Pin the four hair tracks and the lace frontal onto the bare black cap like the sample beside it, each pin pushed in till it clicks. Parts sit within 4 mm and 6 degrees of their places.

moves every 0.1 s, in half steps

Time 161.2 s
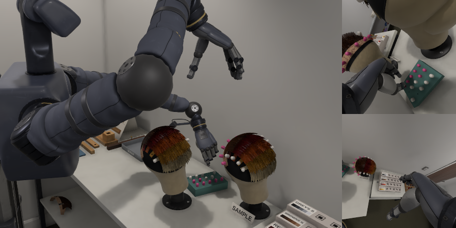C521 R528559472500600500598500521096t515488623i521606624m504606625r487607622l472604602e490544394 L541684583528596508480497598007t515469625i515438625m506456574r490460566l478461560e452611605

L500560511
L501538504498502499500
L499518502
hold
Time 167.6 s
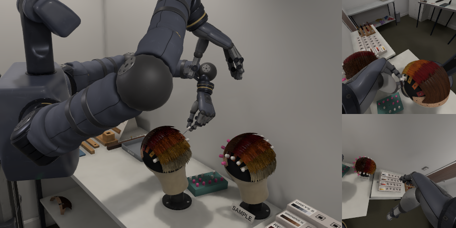C521 R528559472500600500598500521096t515488623i521606624m504606625r487607622l472604602e490544394 L521633559453588496459482589000t515463624i516442625m506455562r490458556l478458551e460586603

L494508498e497496503
L494506498
L494504498
L494504500
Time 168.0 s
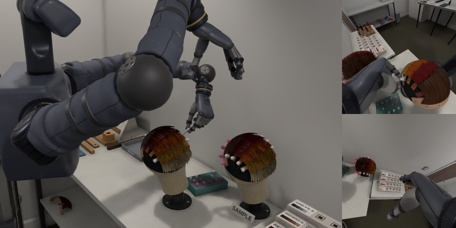C521 R528559472500600500598500521096t515488623i521606624m504606625r487607622l472604602e490544394 L519635558453588496459483589000t515463624i516442625m506455562r490458556l478458551e459586604

hold
L500500500
hold
hold
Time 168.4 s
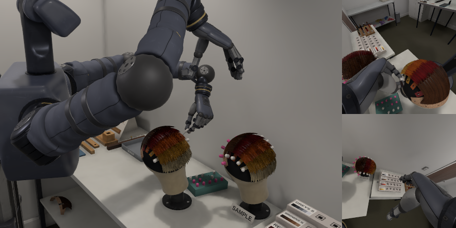C521 R528559472500600500598500521096t515488623i521606624m504606625r487607622l472604602e490544394 L519635558453588495459483589000t515463624i516442625m506455562r490458556l478458551e459586605

L494504500t503484494i503517493m500500501r500499500
L487510500t504475490i505525489
L485514499t504473489i505526488
L484516498t504473488
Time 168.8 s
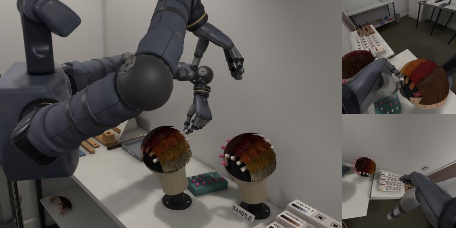C521 R528559472500600500598500521096t515488623i521606624m504606625r487607622l472604602e490544394 L517637558454588495459483589000t515463624i516442625m507455563r490457556l478458551e457587606

L484514498
L482518496
L480522497
L482518498
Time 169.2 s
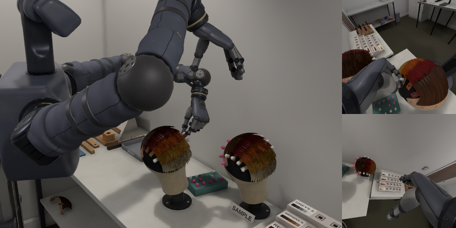C521 R528559472500600500598500521096t515488623i521606624m504606625r487607622l472604602e490544394 L515639558454589495459483589000t514462624i516442625m507455563r490457556l478458551e455588607

L487514500
hold
hold
hold
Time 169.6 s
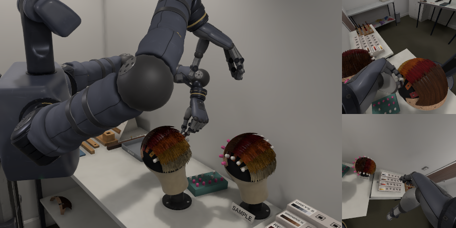C521 R528559472500600500598500521096t515488623i521606624m504606625r487607622l472604602e490544394 L515639558454589495458483589000t514462624i516442625m507455563r490457556l478458551e455588608

Lt507474489
hold
hold
hold
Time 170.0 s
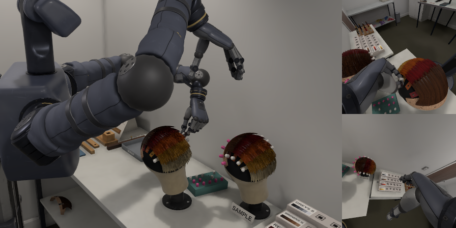C521 R528559472500600500598500521096t515488623i521606624m504606625r487607622l472604602e490544394 L515639558454589495458484589000t514462624i516442625m507455563r490457556l478458551e455588608

hold
hold
L496506499t506477490i504524489
L501500498t503489496i502511496
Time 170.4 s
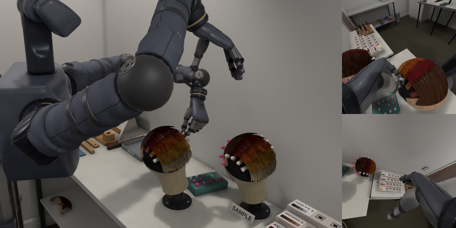C521 R528559472500600500598500521096t515488623i521606624m504606625r487607622l472604602e490544394 L515639558454589495458483589000t514462624i516442625m507455563r490457556l478458551e455588607

L501500498t499500500i499500500
L501498498t499501500i499498500
L508492501t499502500i499497500
L516484504501500498500
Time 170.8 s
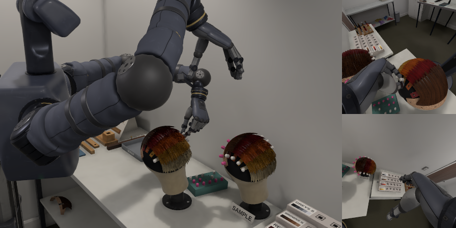C521 R527559472500600500598500521096t515488623i521606624m504606625r487607622l472604602e490544394 L516638558453588495459483589003t514465624i516439625m507455563r490457556l478458551e456588606

L521482507501504492500
L522486510502508484500t501503500m500502503r500501502l500501501
L522496516503510474500m500500504r501503504l501503503
L523508525501512467500m500501507r500502506l501502505e485498512
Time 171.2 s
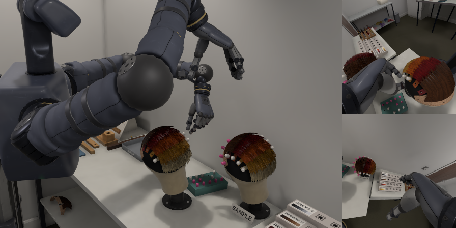C521 R528559472500600500598500521096t515488623i521606624m504606625r487607622l472604602e490544394 L521636560464593499461486591005t515467624i516438625m507456566r490459558l478460553e457587606

L521522531502516465500m500500504
L519530535502516465500l500500502
L521538537502514465500m500500502r500500502l500500502
L521544537502514465500r500500502
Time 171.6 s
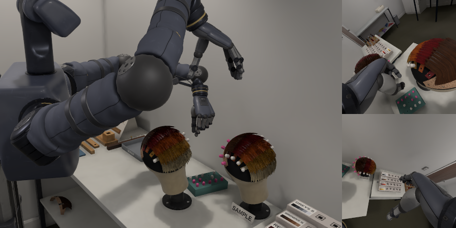C521 R528559472500600500598500521096t515488623i521606624m504606625r487607622l472604602e490544394 L527642567489599502469495595006t515468624i516438625m507456570r490460563l478461557e452590610

L519548536502516465500m500500502r500500502
L516554540504516465500m500500502r500500502l501500502
L516558540502514465500m499500502
L516564540502514465500e475532510
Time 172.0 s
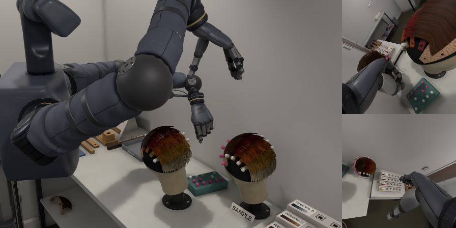C521 R528559472500600500598500521096t515488623i521606624m504606625r487607622l472604602e490544394 L532654575516599503480500598006t515468624i516438625m506456573r490460566l479461559e446597613

L513568541502514465500m500500502
L511572540502516465500
L510576538502516465500m500500501
L509580535503514463500
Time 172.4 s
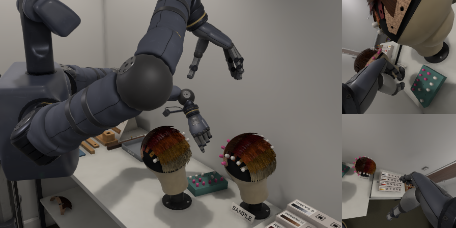C521 R528559472500600500598500521096t515488623i521606624m504606625r487607622l472604602e490544394 L535667583538593502490502599006t515468624i516438625m506456574r490460566l479461559e441606613

L507586534505514463500
L504588531504516465500e493558485
L502582524503514469500
L500572517502512471500
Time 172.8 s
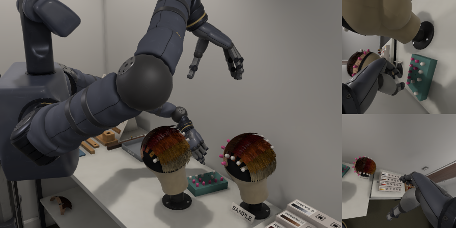C521 R528559472500600500598500521096t515488623i521606624m504606625r487607622l472604602e490544394 L537684590560580498501502600006t515468624i516438625m506456574r490460566l479461559e439619610

L499552508503508480500
L499532504503506486500
L500514500
hold
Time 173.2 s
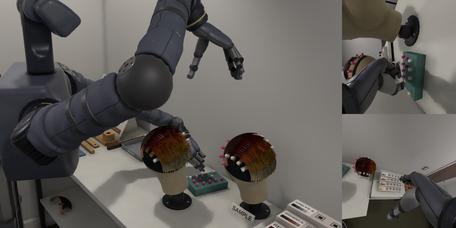C521 R528559472500600500598500521096t515488623i521606624m504606625r487607622l472604602e490544394 L537694592570571495507500600006t515468624i516438625m506456574r490460566l479461559e438625607

hold
hold
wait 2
L500508500
L500518500e502518488
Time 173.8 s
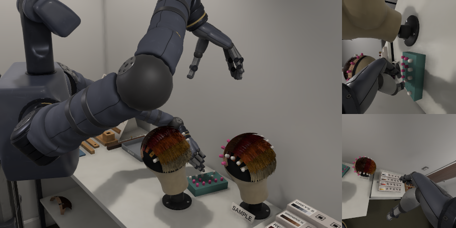C521 R528559472500600500598500521096t515488623i521606624m504606625r487607622l472604602e490544394 L538695592570571495507500600006t515468624i516438625m506456574r490460566l479461559e438626607

L500526500e505526481
L500530500e509522482
L500526500
L500518500
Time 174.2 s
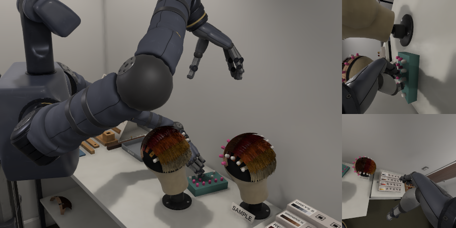C521 R528559472500600500598500521096t515488623i521606624m504606625r487607622l472604602e490544394 L538701592570571495507500600006t515468624i516438625m506456574r490460566l479461559e440630603

L500508500
hold
L500500500
Lt500496500i500503500
Li500504500
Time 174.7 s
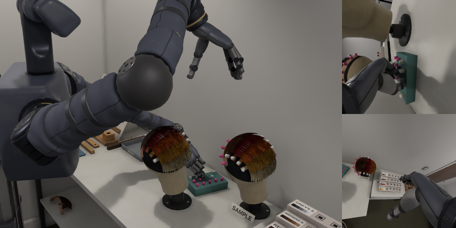C521 R528559472500600500598500521096t515488623i521606624m504606625r487607622l472604602e490544394 L538702592570571495507500600003t515466624i516440625m506456574r490460566l479461559e440631602

Lt500495500i500504500
Lt500499500i500501500
Lt501495498i501505498m500500499
Lt501490496i502510496m500500497r500500497l500500498
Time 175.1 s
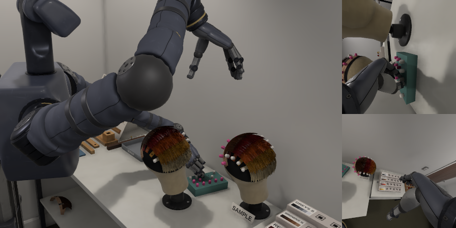C521 R528559472500600500598500521096t515488623i521606624m504606625r487607622l472604602e490544394 L538702592570571495507500600001t515465624i516441625m506456574r490460566l479461559e440631602

L500498500t501486495i502513495
L500486500m500500497r500500497l501500497
L500474500m500500497r500500497l501499497
L500460500t502487496m500500497
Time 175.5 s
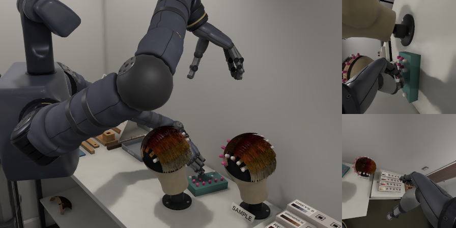C521 R528559472500600500598500521096t515488623i521606624m504606625r487607622l472604602e490544394 L538698592570571495507500600000t515464624i516442625m506456570r490460562l479460556e439630604

L501446498502502501500m500500497r500500497l500500498
L503430492507510505500m500500497r500500497l500500498
L509418482512518507500
L514410467517524511500m500500497r500499497l500499498e526440516
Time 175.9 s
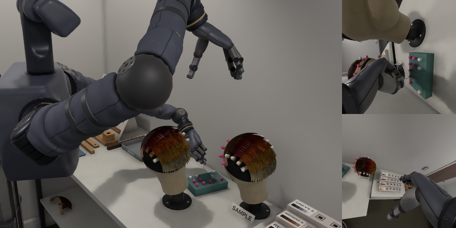C521 R528559472500600500598500521096t515488623i521606624m504606625r487607622l472604602e490544394 L539683589568573494516494599000t515464624i516442625m506456567r490460559l479460553e438622609

L518406451521528512500e542436509
L517410440521530512500m500500497l500499498
L514420433521530514500
L510428429521528514500m500499498r500499499l500499499
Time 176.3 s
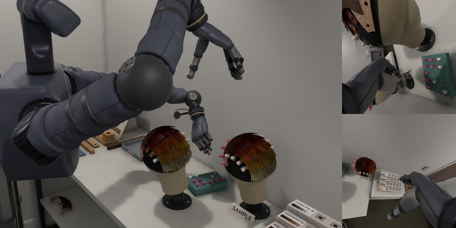C521 R528559472500600500598500521096t515488623i521606624m504606625r487607622l472604602e490544394 L542664576559580492538481590000t515464624i516442625m506456564r490459557l478459551e447610609

L506432430523528513500
L500438428523530513500
L495444426521530514500r499499499e554458468
L488450426521528514500e550458467
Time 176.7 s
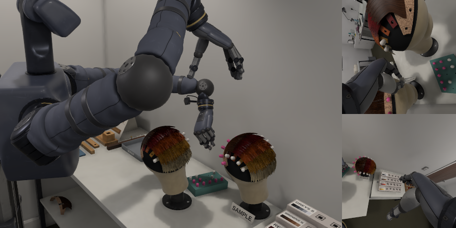C521 R528559472500600500598500521096t515488623i521606624m504606625r487607622l472604602e490544394 L541652560550587494559471576000t515464624i516442625m506455563r490458556l478458551e459601603

L483454428521528514500e546458466
L479458429521530512500e546466461
L474462431523530513500e545470457
L467468433522530514500e538470458
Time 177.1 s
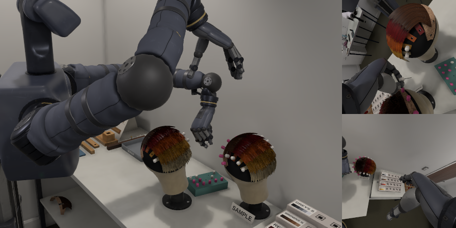C521 R528559472500600500598500521096t515488623i521606624m504606625r487607622l472604602e490544394 L535643545541591500576466555000t515464624i516442625m506455563r490457556l478458551e468593595

L462472435521528514500
L457474436521528514500
L454478439521528514500
L448484443521530514500
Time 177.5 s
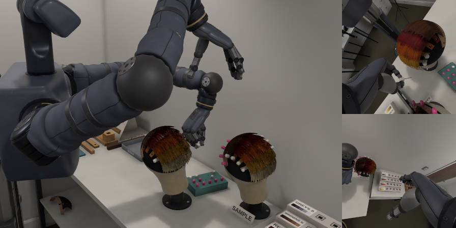C521 R528559472500600500598500521096t515488623i521606624m504606625r487607622l472604602e490544394 L525638532532594507589467532000t515464624i516442625m506455563r490457556l478458551e475588586

L443488446521530512500
L437490450523528513500e523474459
L434492453522528514500e519454460
L430496458521530514500e518446456
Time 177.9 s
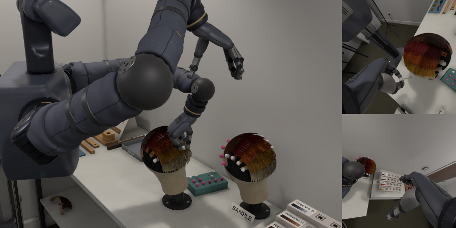C521 R528559472500600500598500521096t515488623i521606624m504606625r487607622l472604602e490544394 L513636523527595515595472510000t515464624i516442625m506455563r490457556l478458551e480582577

L426502463521530514500e514446454
L424506469521528514500e512452453
L424510475521528514500e514476456
L423512483521528514500e513492458
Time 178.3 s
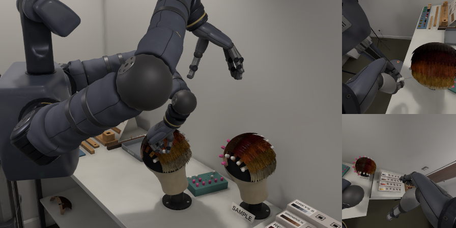C521 R528559472500600500598500521096t515488623i521606624m504606625r487607622l472604602e490544394 L495638516522594526597483481000t515464624i516442625m506455563r490457556l478458551e483573568

L424516492522528514500
L431520503522528514500
L438524512521528514500e510500467
L457526525519526513500e504484470
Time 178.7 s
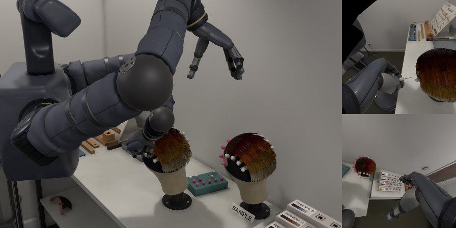C521 R528559472500600500598500521096t515488623i521606624m504606625r487607622l472604602e490544394 L480642518520591537591497459000t515464624i516442625m506455563r490457556l478458551e485573560

L478524532516522510500e502492482
L494518530512516508500e502504494
L504512525507510505500
L505506515503504503500
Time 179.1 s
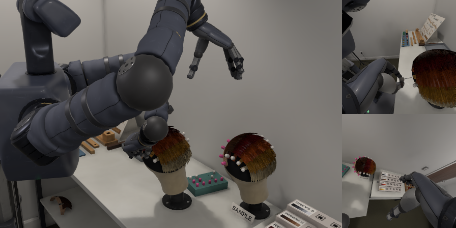C521 R528559472500600500598500521096t515488623i521606624m504606625r487607622l472604602e490544394 L479646524520589542586505450000t515464624i516442625m506455563r490457556l478458551e485572558

hold
L500500500
hold
hold
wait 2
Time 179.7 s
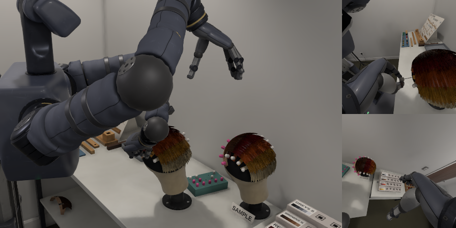C521 R528559472500600500598500521096t515488623i521606624m504606625r487607622l472604602e490544394 L480646525519589542586505450000t515464624i516442625m506455563r490457556l478458551e485573558

L501502503
L504504506498502499500
L506504508
L506504508
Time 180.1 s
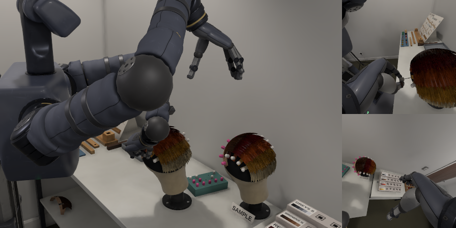C521 R528559472500600500598500521096t515488623i521606624m504606625r487607622l472604602e490544394 L480647526520589541586505449000t515464624i516442625m506455563r490457556l478458551e485573559

L504504508
L504502508
L504502508
L504502508
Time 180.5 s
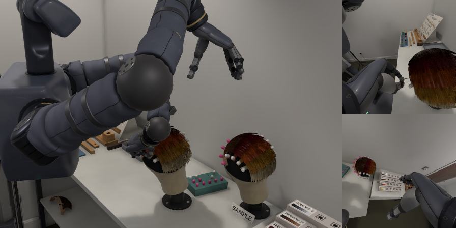C521 R528559472500600500598500521096t515488623i521606624m504606625r487607622l472604602e490544394 L481647528519589541586505449000t515464624i516442625m506455563r490457556l478458551e485573561

L502502505
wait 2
L500500500
L501500503t503484494i503515494r500499500
L504502506t504476490i504523490r500500501
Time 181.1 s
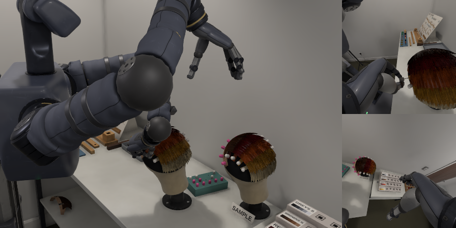C521 R528559472500600500598500521096t515488623i521606624m504606625r487607622l472604602e490544394 L482648528519589541586505449000t515464624i516442625m506455563r490457556l478458551e485574561

L509504512t504474489i505524489
L510506514i504525488
L511506517r500499500
L511506517r500499499
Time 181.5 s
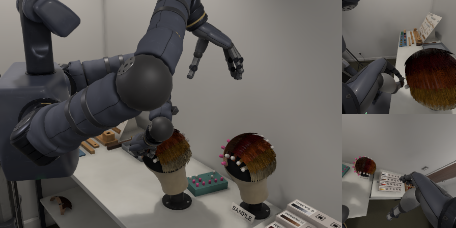C521 R528559472500600500598500521096t515488623i521606624m504606625r487607622l472604602e490544394 L483648530519589541586505449000t515463624i516442625m506455563r490457556l478458551e484574563

L512506519
L512508519
L512508519
hold
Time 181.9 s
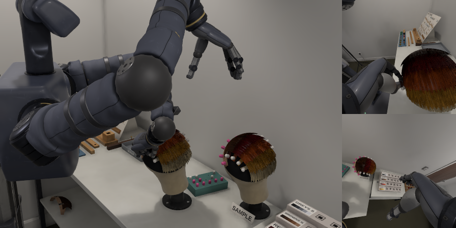C521 R527559472500600500598500521096t515488623i521606624m504606625r487607622l472604602e490544394 L485649533519589541586505449000t514462623i516442625m506455563r490457556l478458551e484574566

L509504512
hold
hold
L502502505t503487495i502513495
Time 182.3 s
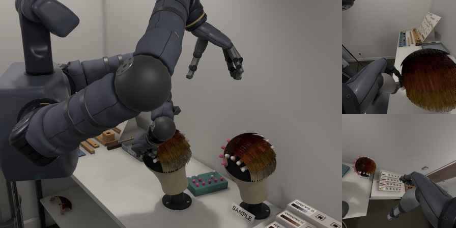C521 R527559471500600500598500521096t515488623i521606624m504606625r487607622l472604602e490544394 L485649533519589541586505449000t513462623i516442625m506455563r490457556l478458551e484575566

L498500499t501500500i500501500
L498500499t500501500i500498500
L498500499t500502500i500498500
L493496489
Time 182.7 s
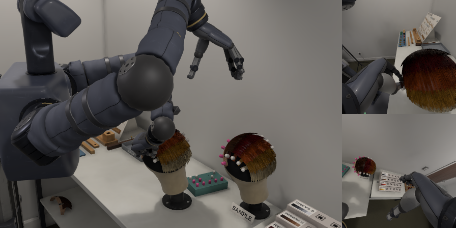C521 R528559472500600500598500521096t515488623i521606624m504606625r487607622l472604602e490544394 L485649533519589541586505449002t514465624i516440625m506455563r490457556l478458551e484574565

L488492479
L486486467498492499500e505494481
L489482460497482497500t500502500m500499503r500501502l500501501e504488478
L502480458493474495500i500499500m500501506r500502506l501502505
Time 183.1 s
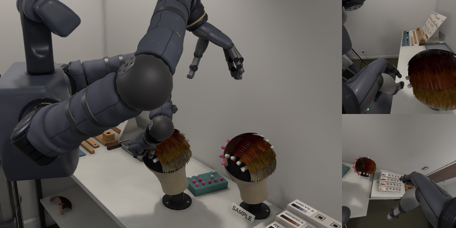C521 R528559472500600500598500521096t515488623i521606624m504606625r487607622l472604602e490544394 L482647526518589542589503455004t514466624i516439625m506455563r490457556l478459551e485573561

L520478463491468495500t501502500m500503506r500502504l501501504
L537478473491466495500m500501506r500503504l501502504
L549480482491464495500m500499504r500502504l500501504
L557482491491464495500t500501501m500499504l500501504
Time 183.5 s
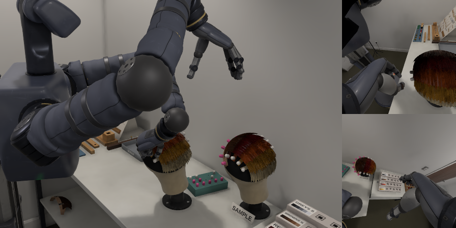C521 R528559472500600500598500521096t515488623i521606624m504606625r487607622l472604602e490544394 L489642520511591539598497478005t515468624i516438625m507456571r490461562l479461557e485573561

L561484496491464495500e497496508
L563486503492466493500r500499502
L563488508492466493500m500501501
L563490514491464495500
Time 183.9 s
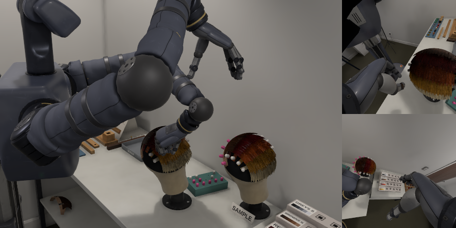C521 R528559472500600500598500521096t515488623i521606624m504606625r487607622l472604602e490544394 L502639520505593536600493505006t515469625i516438625m507456574r490460565l478461559e484573563

L563490520491464495500e499506510
L563492527492466493500e495502513
L561496531492466493500e499506510
L557498535492464493500
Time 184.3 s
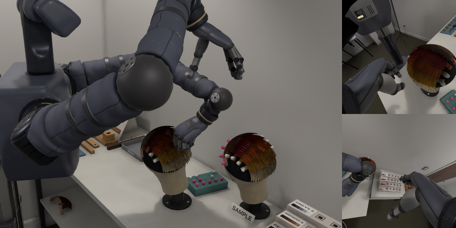C521 R528559472500600500598500521096t515488623i521606624m504606625r487607622l472604602e490544394 L515638525499595530594490532006t515469625i516438625m507457574r490460566l478461559e484575565

L553500540492464493500
L550504545492464493500
L546506549492466493500
L540510555492466493500
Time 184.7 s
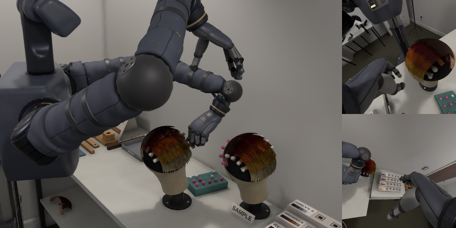C521 R528559472500600500598500521096t515488623i521606624m504606625r487607622l472604602e490544394 L526638534496597524581489557006t515469625i516438625m507457574r490460566l478461559e483578569

L534514559491464495500e492512527
L529518566491464495500
L524522568492464493500
L514532573492464493500
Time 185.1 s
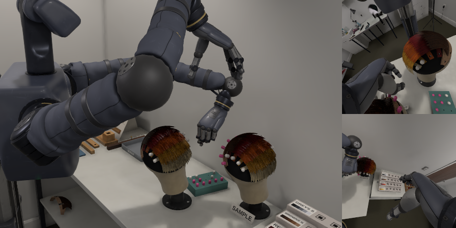C521 R528559472500600500598500521096t515488623i521606624m504606625r487607622l472604602e490544394 L533641545495598517565490575006t515469625i516438625m507457574r490460566l478461559e480582576

L506540579492466493500
L498548582492466493500e468526559
L491558584491466495500e460528558
L484566579493468495500e457530555
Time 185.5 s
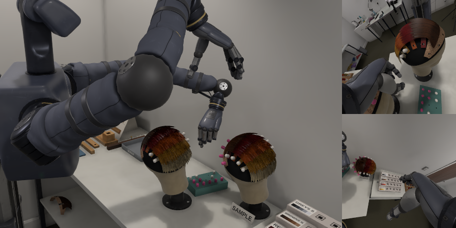C521 R528559472500600500598500521096t515488623i521606624m504606625r487607622l472604602e490544394 L533653564496600508540494591006t515469625i516438625m507457574r490460566l478461559e473588589

L477574575493470495500e456536552
L474580565493474495500e457538544
L475588557495476496500
L477592545497478497500
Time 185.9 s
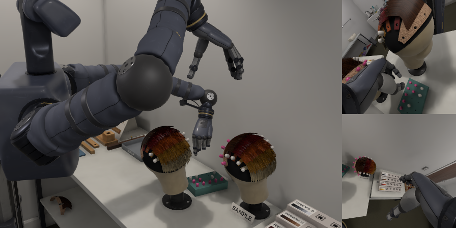C521 R528559472500600500598500521096t515488623i521606624m504606625r487607622l472604602e490544394 L529670579498600503520497598006t515469625i516438625m507457574r490460566l478461559e465597598

L481594536497482497500
L485588524497486497500
L491576514497490497500
L495556507499492497500e502528488
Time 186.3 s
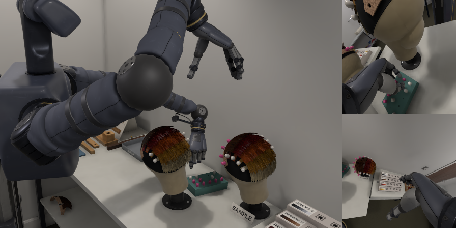C521 R528559472500600500598500521096t515488623i521606624m504606625r487607622l472604602e490544394 L525689584499600500509500600006t515469625i516438625m507457574r490460566l478461559e462608598

L497536501
L500516500
hold
hold
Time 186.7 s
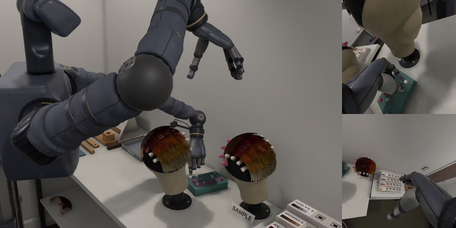C521 R528559472500600500598500521096t515488623i521606624m504606625r487607622l472604602e490544394 L525694585500600500507500600006t515469625i516438625m507457574r490460566l478461559e463611596

hold
hold
L500510500
L499520502
L500528500
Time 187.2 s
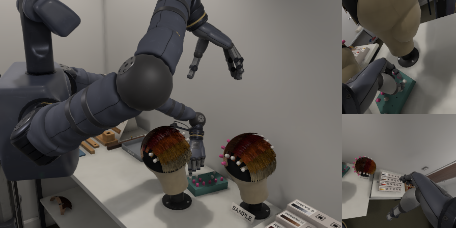C521 R528559472500600500598500521096t515488623i521606624m504606625r487607622l472604602e490544394 L525696585500600500507500600006t515469625i516438625m507457574r490460566l478461559e463612595

L500528500
L500526500
L500518500
hold
